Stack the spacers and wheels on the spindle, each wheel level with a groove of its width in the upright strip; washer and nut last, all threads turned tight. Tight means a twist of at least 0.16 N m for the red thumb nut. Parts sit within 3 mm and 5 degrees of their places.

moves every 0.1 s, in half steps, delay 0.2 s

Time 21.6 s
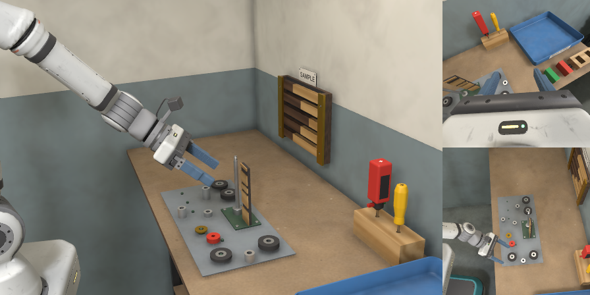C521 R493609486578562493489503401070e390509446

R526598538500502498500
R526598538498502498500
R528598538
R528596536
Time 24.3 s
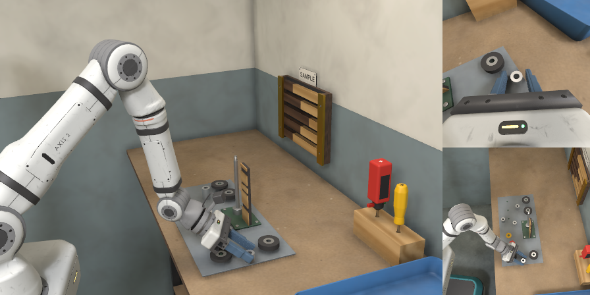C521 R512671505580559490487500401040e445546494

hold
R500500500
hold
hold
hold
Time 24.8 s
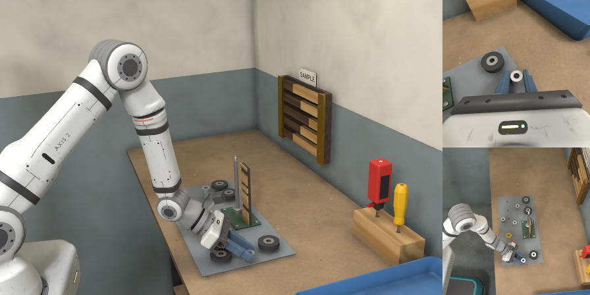C521 R512671505580559490487500401024e445546494

R500486500
R498464502
R493442520500502500500
R485430549500504498500
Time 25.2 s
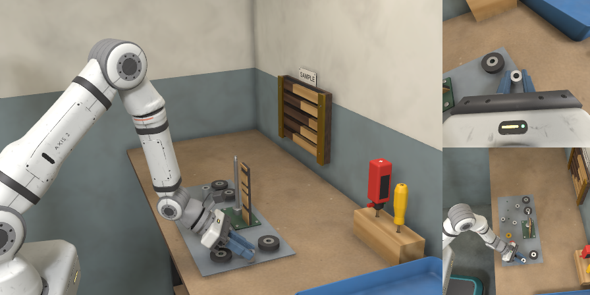C521 R512669505580559490487500401023e444545494

R481428577500506498500
R476430589498506500500
R476432591500506500500
R474432592500506500500
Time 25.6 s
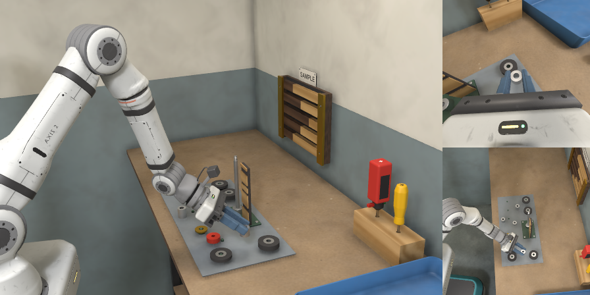C521 R509656516580559487484500401023e435538494

R474432592500508500500
R474434594500508500500
R474434592500506500500
R474434592500506500500
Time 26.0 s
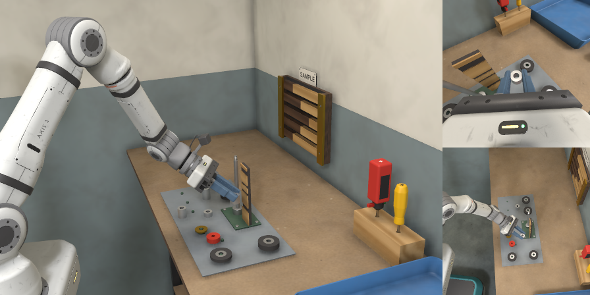C521 R503642534579559483479500402023e425534497

R474434590500506500500
R476438587500506500500
R479448579500506500500
R484460565
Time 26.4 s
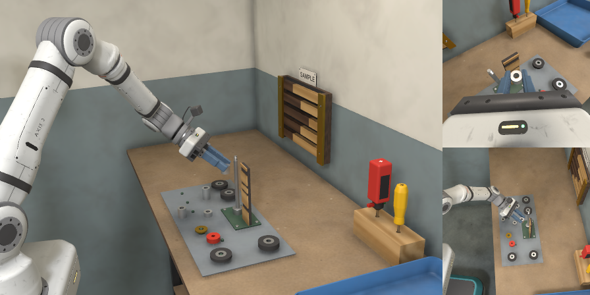C521 R498629553578559480475500403023e418534502

R487476551
R490488535
R495496522
R499500510500502500500
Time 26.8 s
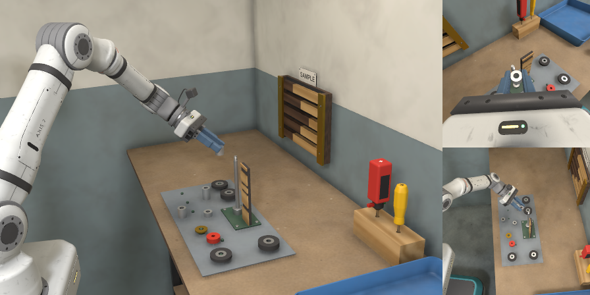C521 R495621566577559478473499404023e415537507

hold
hold
hold
hold
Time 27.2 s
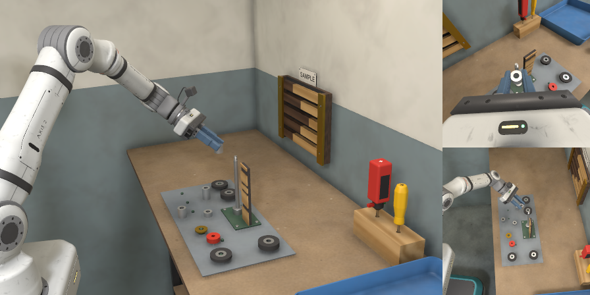C521 R494621568577559477472499404023e415539508

R518498493
R537496488
R549498485
R547500487
R537502490
